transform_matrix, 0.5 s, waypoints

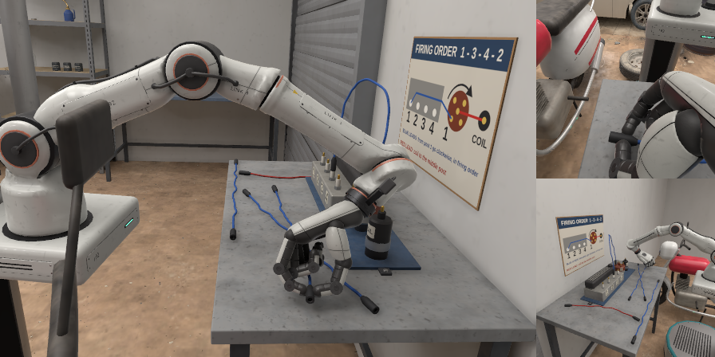R 616 -102 21, -3 -50 -87, -100 10 -2, 1, tips 26 50 154, 27 80 155, 9 64 89, -14 61 79, -31 59 72. Base. Camera 583 -747 474, -7 94 -33, 99 9 4
matrix: -0.095 -0.995 -0.027 0.616 -0.862 0.096 -0.498 -0.102 0.498 -0.024 -0.867 0.021; gripper: 0.001; thumb: 0.026 0.050 0.154; index: 0.027 0.080 0.155; middle: 0.009 0.064 0.089; ring: -0.014 0.061 0.079; little: -0.031 0.059 0.072
base: 0.000 0.000 0.000

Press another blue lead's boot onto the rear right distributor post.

matrix: -0.350 -0.932 0.096 0.641 -0.919 0.322 -0.228 -0.048 0.181 -0.168 -0.969 0.103; gripper: 0.000; thumb: 0.027 0.069 0.145; index: 0.030 0.062 0.146; middle: 0.009 0.065 0.089; little: -0.030 0.059 0.072
